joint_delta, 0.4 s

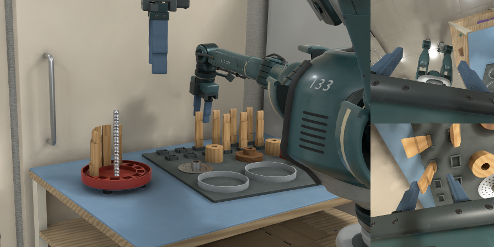R joints 134 96 -117 40 -108 88 102, 206 -830 130, 5 -15 -99, -36 92 -16, 55. L joints 151 25 -119 87 -38 97 -130, 397 125 415, 0 0 -100, 0 -100 0, 110. Torso joints 397. Base. Camera 439 963 508, -10 -97 -22, -100 10 2

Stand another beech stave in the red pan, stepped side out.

R495496489492514491498445 B500500500
